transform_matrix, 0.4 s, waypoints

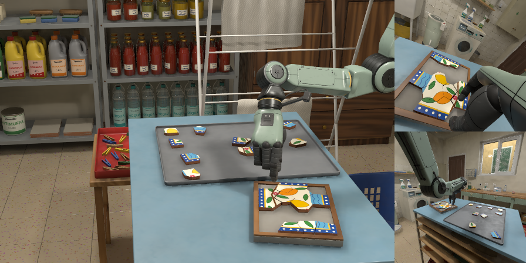R 407 425 75, -12 -1 -99, -13 99 1, 23, tips 19 27 149, 20 85 150, 8 52 90, -13 48 80. Base. Camera 52 1732 758, 38 -84 -39, -91 -41 1
matrix: -0.985 -0.126 -0.118 0.407 -0.126 0.992 -0.010 0.425 0.118 0.005 -0.993 0.075; gripper: 0.023; thumb: 0.019 0.027 0.149; index: 0.020 0.085 0.150; middle: 0.008 0.052 0.090; ring: -0.013 0.048 0.080
base: 0.000 0.000 0.000

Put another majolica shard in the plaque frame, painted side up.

matrix: -0.992 0.077 -0.103 0.420 0.078 0.997 0.003 0.274 0.103 -0.005 -0.995 0.075; index: 0.019 0.086 0.150
